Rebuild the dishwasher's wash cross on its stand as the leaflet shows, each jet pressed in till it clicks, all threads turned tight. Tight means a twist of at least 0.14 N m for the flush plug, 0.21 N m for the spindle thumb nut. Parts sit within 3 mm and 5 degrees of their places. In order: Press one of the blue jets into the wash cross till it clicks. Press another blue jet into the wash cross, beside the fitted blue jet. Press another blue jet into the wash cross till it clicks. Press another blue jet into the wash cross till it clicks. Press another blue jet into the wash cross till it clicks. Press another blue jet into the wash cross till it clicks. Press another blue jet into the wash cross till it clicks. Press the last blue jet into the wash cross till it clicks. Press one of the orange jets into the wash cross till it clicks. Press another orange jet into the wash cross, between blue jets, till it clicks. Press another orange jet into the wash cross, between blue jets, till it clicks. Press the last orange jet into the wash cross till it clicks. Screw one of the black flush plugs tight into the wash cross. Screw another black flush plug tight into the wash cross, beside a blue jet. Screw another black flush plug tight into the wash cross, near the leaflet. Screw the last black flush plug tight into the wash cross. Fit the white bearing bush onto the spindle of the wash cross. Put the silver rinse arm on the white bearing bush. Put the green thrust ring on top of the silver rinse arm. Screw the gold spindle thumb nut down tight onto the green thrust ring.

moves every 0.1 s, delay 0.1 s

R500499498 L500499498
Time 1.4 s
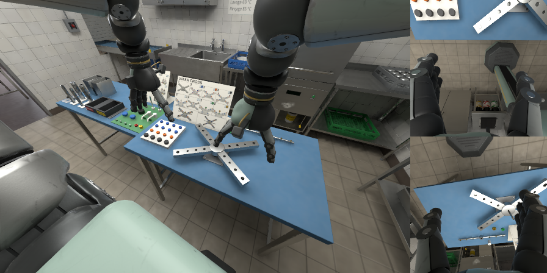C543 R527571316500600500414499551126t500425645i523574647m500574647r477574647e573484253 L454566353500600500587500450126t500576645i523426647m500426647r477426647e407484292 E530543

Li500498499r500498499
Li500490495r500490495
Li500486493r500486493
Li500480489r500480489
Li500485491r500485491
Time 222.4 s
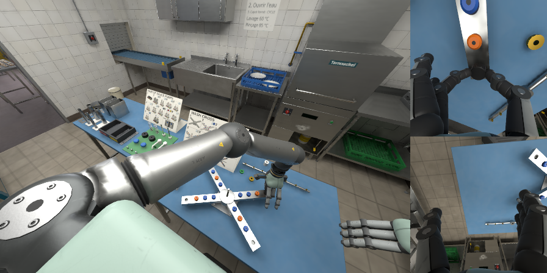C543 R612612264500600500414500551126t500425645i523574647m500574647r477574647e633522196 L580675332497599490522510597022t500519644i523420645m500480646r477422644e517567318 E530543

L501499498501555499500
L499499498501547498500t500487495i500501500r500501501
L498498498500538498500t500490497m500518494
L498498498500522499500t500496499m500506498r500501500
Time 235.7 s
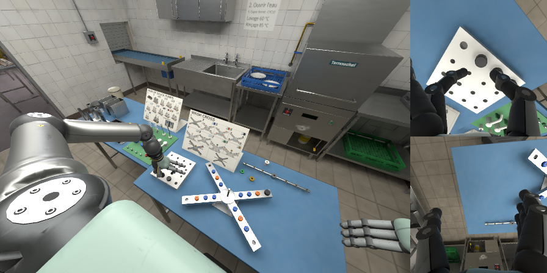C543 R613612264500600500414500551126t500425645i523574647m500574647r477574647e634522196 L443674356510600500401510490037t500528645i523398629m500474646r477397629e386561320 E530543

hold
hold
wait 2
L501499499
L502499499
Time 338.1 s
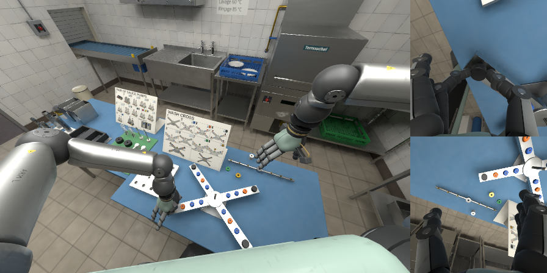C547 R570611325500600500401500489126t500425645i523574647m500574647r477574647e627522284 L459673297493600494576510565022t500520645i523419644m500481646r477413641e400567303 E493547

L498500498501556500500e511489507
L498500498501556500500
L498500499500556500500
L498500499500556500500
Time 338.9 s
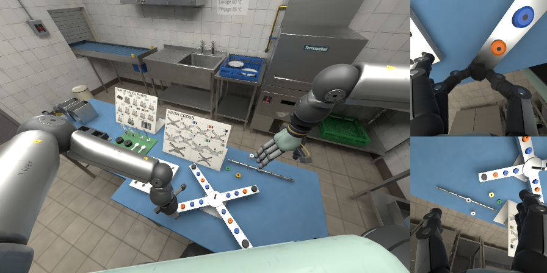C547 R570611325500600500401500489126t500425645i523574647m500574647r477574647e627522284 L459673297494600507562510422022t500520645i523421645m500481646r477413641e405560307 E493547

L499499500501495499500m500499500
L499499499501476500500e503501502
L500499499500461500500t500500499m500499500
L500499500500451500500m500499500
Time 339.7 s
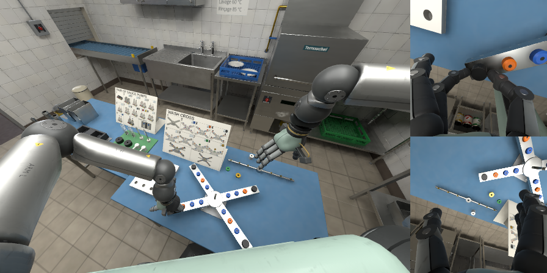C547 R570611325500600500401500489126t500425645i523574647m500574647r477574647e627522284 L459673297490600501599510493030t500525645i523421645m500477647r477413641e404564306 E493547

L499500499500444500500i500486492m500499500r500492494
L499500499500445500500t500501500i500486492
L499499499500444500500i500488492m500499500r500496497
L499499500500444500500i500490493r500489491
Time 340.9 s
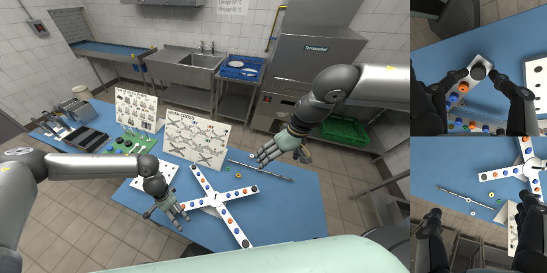C547 R570611325500600500401500489126t500425645i523574647m500574647r477574647e628522284 L459673297508600494416509553033t500526645i523398629m500475647r477401632e386576291 E493547

L499500499500471500500m500505500
L500500499500487500500t500495500m500500499
L499500499500497500500t500495500m500499500
Lt500498500
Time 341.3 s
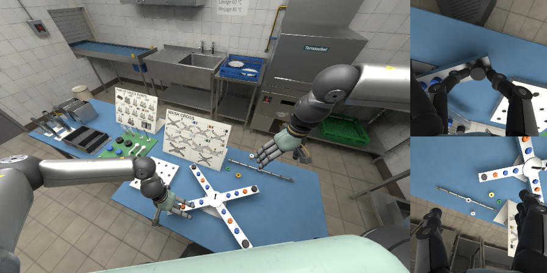C547 R570611325500600500401500489126t500425645i523574647m500574647r477574647e627522284 L459674297509600498403509521026t500522645i523398629m500478647r477398629e385578289 E493547

Lt500496498i500501501m500510497r500502501
Lt500491496i500505504m500520493r500505504
L500499499501502500500t500486495i500506505m500524491r500506505
L500499499501515500500t500487495i500506505r500506505e502495504
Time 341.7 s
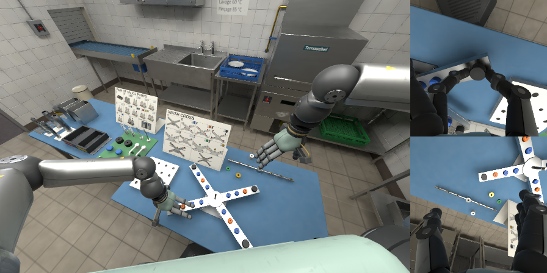C547 R570611325500600500401500489126t500425645i523574647m500574647r477574647e627522284 L459674297509600497403509520023t500520644i523399630m500479646r477400631e384578289 E493547

L500499499500530500500t500486495i500506505r500506505
L500499499500542500500i500507505r500507505
L500499499500551500500i500507505r500507504
L500499499500554500500i500507504r500507504e513490514
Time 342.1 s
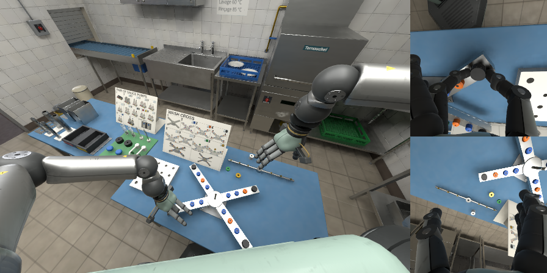C547 R570611325500600500401500489126t500425645i523574647m500574647r477574647e627522284 L460674297507600494418509557022t500520644i523406636m500480646r477407637e387576292 E493547

L500499498501554500500i500507504r500507504
L499499498501554500500i500507504r500507504
L499499498500553500500i500507504r500507504
L499499498500554500500i500507504r500507503e517489514
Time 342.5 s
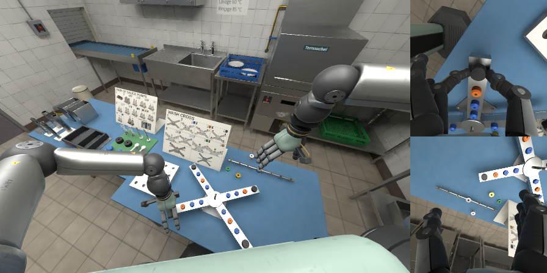C547 R570611325500600500401500489126t500425645i523574647m500574647r477574647e627522283 L459674297501600491486509599022t500520644i523415641m500480646r477415642e392572297 E493547

L499500498500555500500
L498500498500554500500
L498499498501553500500
L498500498501554500500
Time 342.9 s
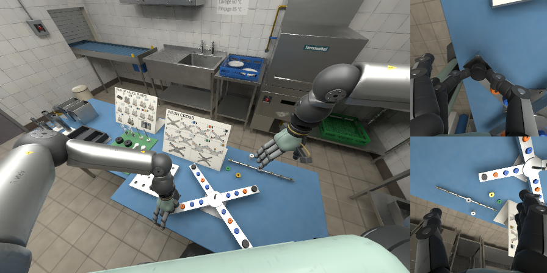C547 R570610325500600500401500489126t500425645i523574647m500574647r477574647e627522283 L459673297494600492563510577022t500520644i523421645m500480646r477422645e399568303 E493547

L498500498501553500500e512491507
L498499498500546500500
L498500499500537500500t500490496m500516494
L498499499501521500500t500496499m500505499
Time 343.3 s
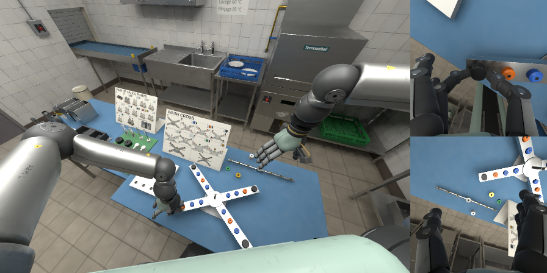C547 R569611325500600500401500489126t500425645i523574647m500574647r477574647e627522284 L459674297491600499599509511022t500520645i523422645m500480646r477422645e404564306 E493547

L498498499501504500500t500501500m500499500
L498499499500487500500
L498499500500473500500m500499500
L499499500500461500500t500500499m500499500
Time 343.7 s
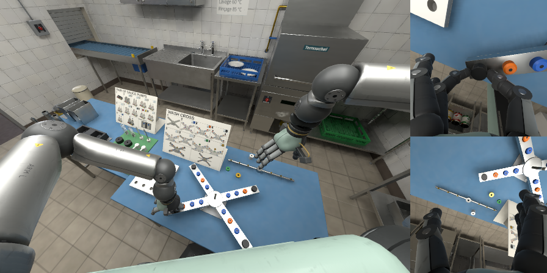C547 R570611325500600500401500489126t500425645i523574647m500574647r477574647e627522284 L459673297490600500600510501026t500523645i523422645m500479646r477422645e404564306 E493547

L499500500500454500500t500502499i500498499m500497500r500498499e493505496
L499500500500452500500t500503499
L499499500500452500500
L499499499500452499500t500502500i500493496r500493497
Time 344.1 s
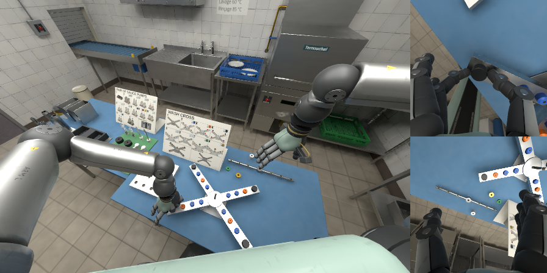C547 R570611325500600500401500489126t500425645i523574647m500574647r477574647e627522283 L459673297493600494573510568030t500525644i523420645m500477646r477421644e400567303 E493547

L499500499500451500500i500486492m500499500r500485492
L499500499499452500500i500484490m500499500r500486492
L499499499500452500500i500487491r500487491e486505490
L499499499500451500500i500490492m500499500r500490492
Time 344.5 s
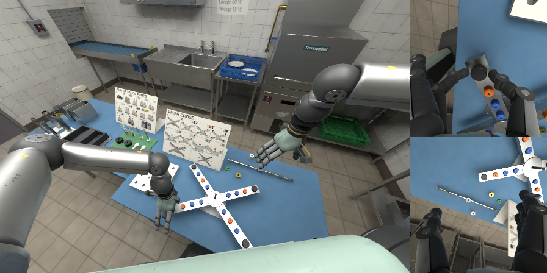C547 R570610325500600500401500489126t500425645i523574647m500574647r477574647e627522283 L459673297498600490517510598032t500526644i523408638m500476646r477409638e395570299 E493547

L499500499500453500500i500493494m500501500r500491493
L499500499500459500500t500496500i500495496m500504500
L499500499500467500500
L499500499500481499500m500504500
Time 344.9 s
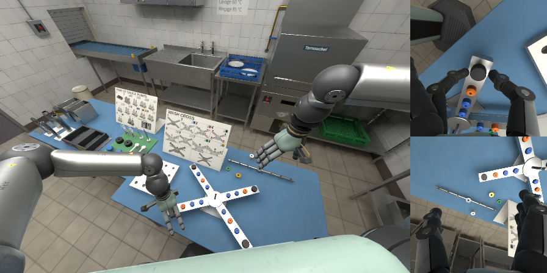C547 R570611325500600500401500489126t500425645i523574647m500574647r477574647e627522284 L459674297504600492450509586031t500526644i523398630m500477646r477398629e390574295 E493547

Lt500497501m500499500
Lt500497501m500499500
Lt500496501
Lt500499500m500501500
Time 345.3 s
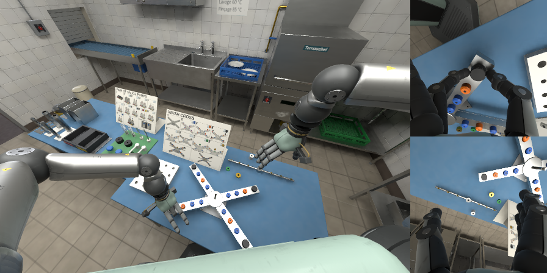C547 R570611325500600500401500489126t500425645i523574647m500574647r477574647e627522284 L459674297506600493436510576026t500521645i523397629m500477647r477397629e388575293 E493547

Lt500495498i500501501m500510497r500502502
L500500498500506500500t500490496i500505504m500518494r500506505
L500500498500516500500t500486494i500508506m500523491e507494507
L500499499500526500500m500521492r500506505
L500499499500534500500t500485494i500506505m500521492r500506505
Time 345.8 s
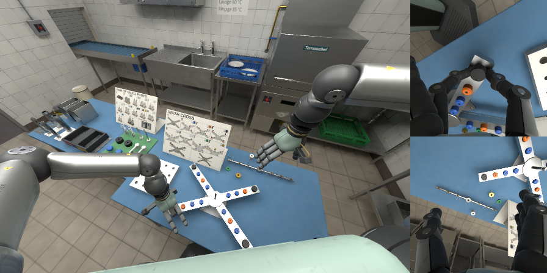C547 R570611325500600500401500489126t500425645i523574647m500574647r477574647e628522284 L459674297505600492450510586022t500520645i523404634m500480646r477402633e390573295 E493547

L500499498501534500500i500507504r500506505
L500499498501530500500i500507504r500507505
L500499498500521500500i500507504
L499499498500509500500i500507504
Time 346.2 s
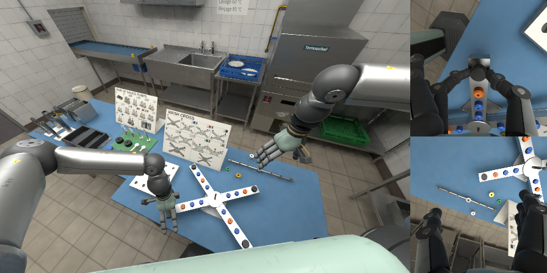C547 R570611325500600500401500489126t500425645i523574647m500574647r477574647e627522283 L459674297501600491491509599022t500520644i523411639m500480646r477408638e393571297 E493547

Lt500486495i500507504r500503502
Li500507504
Li500506503
Lt500478490i500503501m500531485r500500499
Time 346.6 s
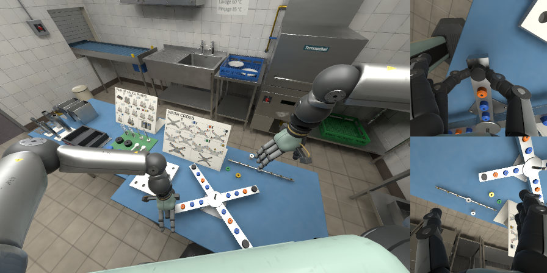C547 R570611325500600500401500489126t500425645i523574647m500574647r477574647e627522283 L459674297500600491499509600022t500520645i523418643m500480646r477412641e393571298 E493547

Lt500473487m500537480r500499499
L500499498500507500500t500472486m500538479r500501500
L500499498500520500500r500505503
L500499498500528500500i500501501
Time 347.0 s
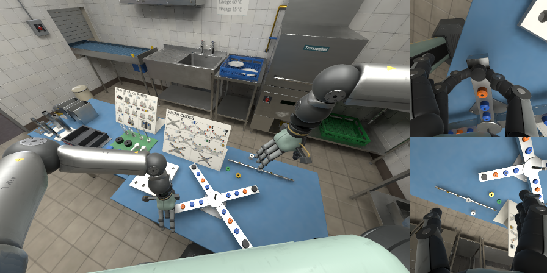C547 R570611325500600500401500489126t500425645i523574647m500574647r477574647e627522283 L459674297500600491503509600021t500520645i523421644m500481646r477413641e394571298 E493547

L500499497500531500500r500505502
L500499497500532500500e510492508
L499499497500532500500
L499499497500532500500t500473487r500503501
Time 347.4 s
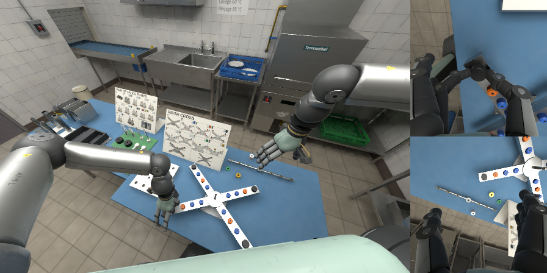C547 R570611325500600500401500489126t500425645i523574647m500574647r477574647e627522283 L460674297496600492546510588021t500520644i523422645m500481646r477419644e398569301 E493547

L499499497500532500500
L499499497500525500500
hold
L498499497500503500500
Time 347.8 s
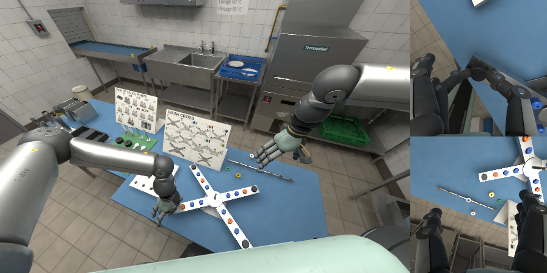C547 R570611325500600500401500489126t500425645i523574647m500574647r477574647e627522283 L459674297492600494579510560021t500520644i523422645m500481646r477422645e401567303 E493547

hold
hold
L498499497500515500500
L498499496500530500500
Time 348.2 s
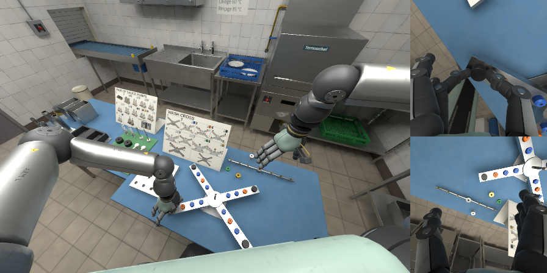C547 R570611325500600500401500489126t500425645i523574647m500574647r477574647e627522283 L459674297492600495583509556021t500520644i523422645m500481646r477422645e402567304 E493547

L498499496500536500500
L498499496500535500500
L498499497500522500500
Le502495502
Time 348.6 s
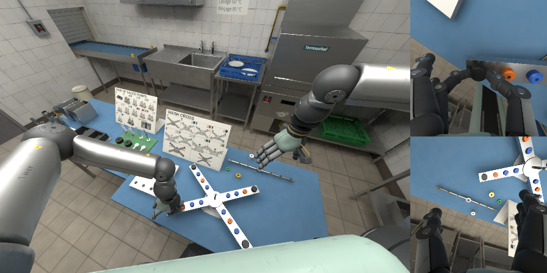C547 R570611325500600500401500489126t500425645i523574647m500574647r477574647e627522283 L459674297491600499599509513021t500520644i523422645m500481646r477422645e403565305 E493547

hold
hold
L497498497500516500500
L497498497501531500500
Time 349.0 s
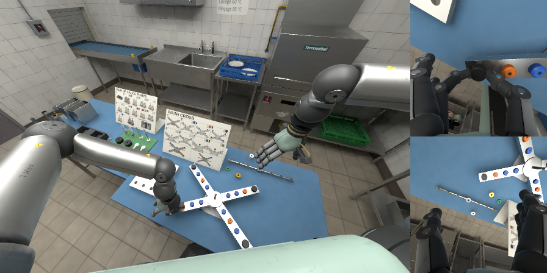C547 R570611325500600500401500489126t500425645i523574647m500574647r477574647e627522283 L459674297491600499599509507021t500520644i523422645m500481646r477422645e404564306 E493547

L497499497501536500500
L497499498500534500500
L497498498500522501500
hold
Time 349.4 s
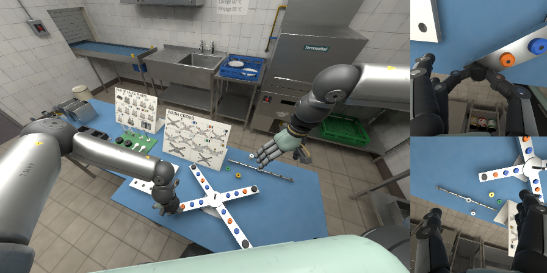C547 R569611325500600500401500489126t500425645i523574647m500574647r477574647e627522283 L459674297492600504589509456021t500520644i523422645m500481646r477422645e405562306 E493547

hold
L497499498500515500500
L497499497500529500500
L497499497501534500500
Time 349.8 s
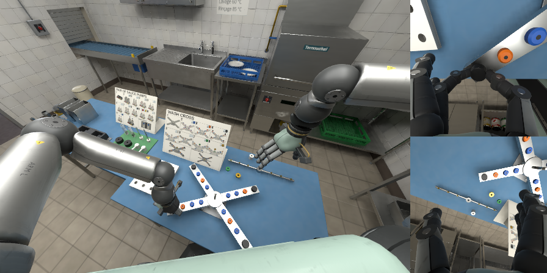C547 R569611325500600500401500489126t500425645i523574647m500574647r477574647e627522283 L459674297492600505583509445021t500520644i523422645m500481646r477422645e405561306 E493547

L497499498500533500500e498491500
L497499498500521500500
hold
hold
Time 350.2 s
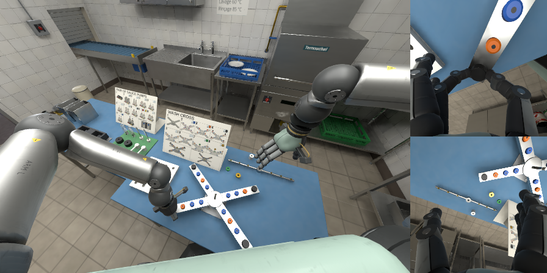C547 R569611325500600500401500489126t500425645i523574647m500574647r477574647e627522283 L459674297495600508552509415021t500520644i523422645m500481646r477422645e404559306 E493547

hold
L497498498t500486495m500521492
L497498498500497500500t500499500m500501500
L497498499500485500500t500501500m500499500
L498498499500471500500
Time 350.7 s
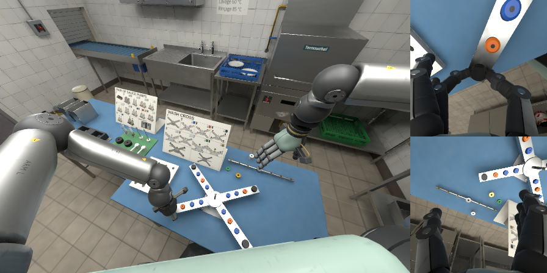C547 R569611325500600500401500489126t500425645i523574647m500574647r477574647e627522283 L459674297495600508553509416022t500521645i523422645m500480646r477422645e404559306 E493547

L498499499500458500500t500500499m500500499
L499499500500451500500t500500499m500499499
L500499500500447500500t500502499m500497500
L500499501500447500500t500502499
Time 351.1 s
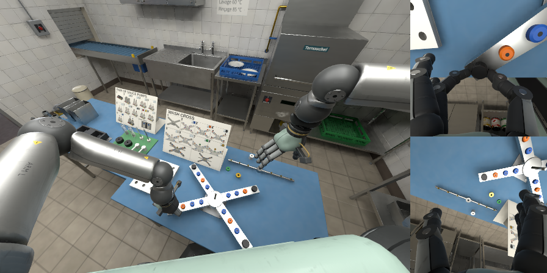C547 R570611325500600500401500489126t500425645i523574647m500574647r477574647e627522284 L459673297492600504591509459026t500523645i523422645m500479646r477422645e404562306 E493547

L499499500499447500500e496505497
L499500499499448500500t500501501i500475484m500500501r500475484
L499500499500454500500t500501501m500504501
L499500499500464500500
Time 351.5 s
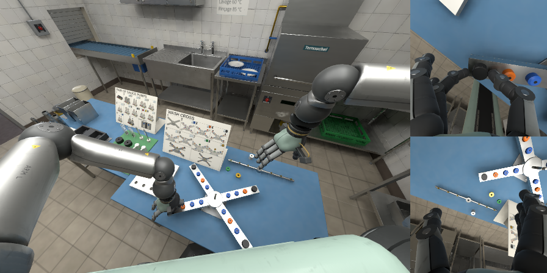C547 R570611325500600500401500489126t500425645i523574647m500574647r477574647e627522283 L459674297492600496589509544031t500526645i523410639m500477646r477410638e401566304 E493547

L499500499500479500500t500501500m500505500
Lm500506500
Lm500506500
Lt500498500m500502499
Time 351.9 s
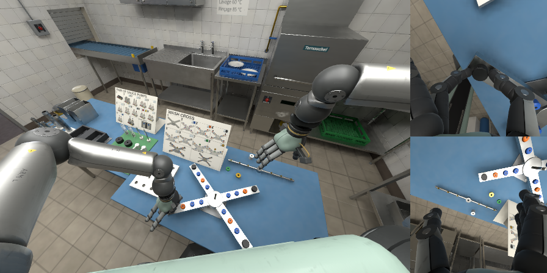C547 R570611325500600500401500489126t500425645i523574647m500574647r477574647e628522284 L459674297493600494575509566027t500526645i523398630m500482647r477398629e400567303 E493547

Lt500493498i500501501m500510496r500502502
L500500499500500500500t500486496i500504503m500520491r500506505
L499500499t500477491i500506505m500532482
L499499499500504500500t500473488i500506505m500539476r500506505
L499499499500517500500i500506505r500506505
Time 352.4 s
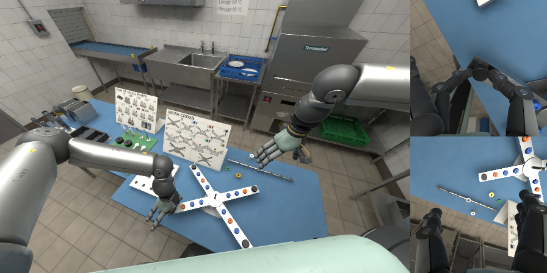C547 R570611325500600500401500489126t500425645i523574647m500574647r477574647e627522284 L459674297493600494575510566022t500524644i523401633m500484646r477402633e400567303 E493547

L499499499500529500500t500473488i500506505m500539476r500506505
L499499498501534500500i500506505r500507505
L499499498501535500500
L499499498500534500500
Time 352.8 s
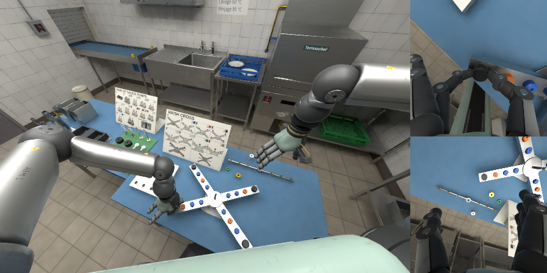C547 R570611325500600500401500489126t500425645i523574647m500574647r477574647e627522283 L459674297491600497594509534021t500523644i523408638m500484646r477408638e402566304 E493547

L499499498500530500500r500503501e504491504
L498499497500517500500
Li500499499r500504502
L498499497500501500500r500506503
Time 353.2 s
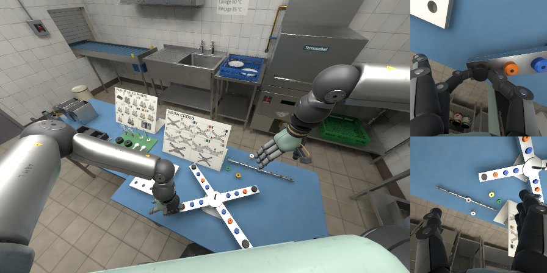C547 R570611325500600500401500489126t500425645i523574647m500574647r477574647e627522283 L459674297491600501599509495021t500523644i523412641m500485646r477414641e404563306 E493547

Lr500507503
hold
Ri500501500r500501500 Lr500504502
Ri500507497r500507497
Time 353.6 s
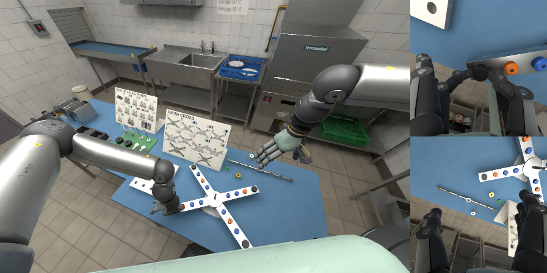C547 R570611325500600500401500489126t500425645i523574647m500574647r477574647e627522283 L459674297491600501599509494021t500523644i523415643m500485646r477421644e404563306 E493547

Ri500516492r500516492
Ri500518490r500518490
Ri500520487r500520487
Ri500514490r500514490
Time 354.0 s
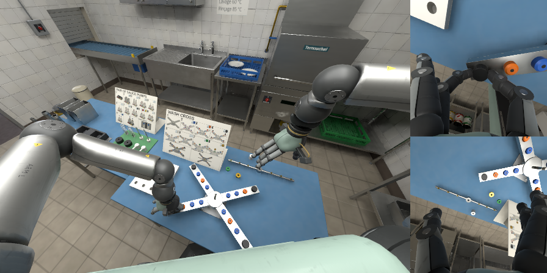C547 R570611325500600500401500489126t500425645i523593637m500574647r477593637e627522283 L459674297491600501599509494021t500523644i523415643m500485646r477422645e404563305 E493547

Ri500510492r500510492
hold
hold
R500509507500501500500t500503500m500498500 L498498497t500482493i500497498m500527487
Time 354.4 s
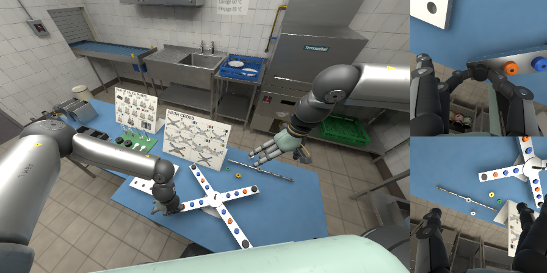C547 R570611325500600500401500489126t500424645i523602630m500574647r477602630e627522283 L459674297491600501599509494021t500523644i523415643m500485646r477422645e404563305 E493547

R501519515500502501500t500506500m500494500 Lt500496499i500499500m500507498
R501522518500502501500t500509500m500491500 L499497498t500501500m500499500
R501521518500502501500t500510500m500490500 L499496498
R501520517501502501500t500510500m500490500 L499496498
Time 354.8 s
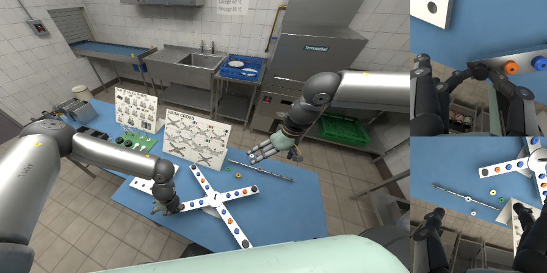C547 R570619332499600499400499492116t500432645i523603629m500566647r477603629e626524287 L459673297491600501599509494025t500525645i523415643m500483647r477422645e404563306 E493547

R501520517501502501500t500508500m500490500 L498494498t500500499i500501501m500500499
R501521517t500507499m500489499e493513515 L498483499t500503500i500499499m500496500r500497499
R501522518501502500500t500506499m500489499e493514515 L496471500t500507500i500492495m500490500r500488494
R501522518501503501500t500506500m500489500e494517514 L486460501t500506501i500489492r500486492
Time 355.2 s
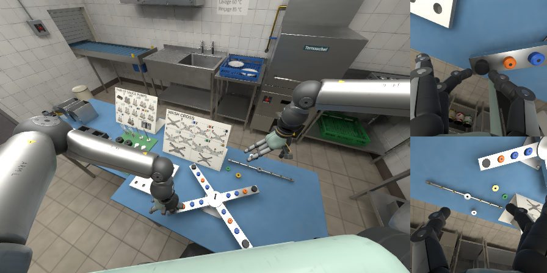C547 R571629340498600499400498494094t500441645i523603629m500553647r477603629e623528293 L458668297491600501599509494028t500526644i523416643m500481646r477420645e403560306 E493547

R502521519t500507500m500489500e493518514 L474453503t500503500i500489493r500483489
R501521518500502500500t500508500m500489500e493517514 L464454504i500488490
R500521518500503500500t500509500m500489500e492519514 L458455505t500498500r500490492e460455467
R500521518501503501500t500509499m500489500 L456456505i500493494r500494495e463456461
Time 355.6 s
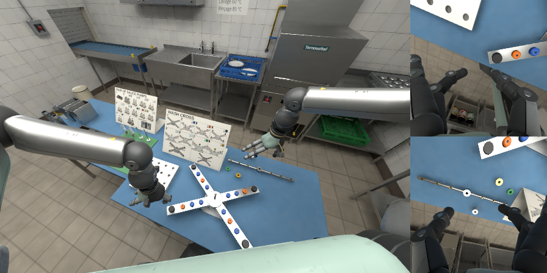C547 R572639349497600499400497498074t500449645i523603629m500540646r477603629e620535299 L446648298491600501599509494040t500531644i523404635m500473646r477403634e390545298 E493547

R502522518501502501500t500509499m500494500 L456456506i500495496e463465455
R502522518501502501500t500509500m500495500 L457457505r500498498e466473452
R502522518t500509500m500496500 L457456505e472474451
R502522519501502500500t500510500m500496500 L459457506e478479454
